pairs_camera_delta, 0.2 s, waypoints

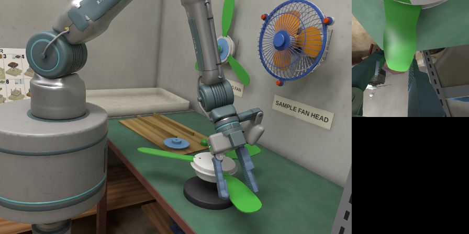R 178 171 719, 30 91 -28, 95 -27 16, 57. Camera 481, 10 -95 -31

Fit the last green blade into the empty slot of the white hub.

position x=+0 y=+0 z=+0 rotation rx=+0.4 ry=+0.4 rz=+0.2 grip=-9
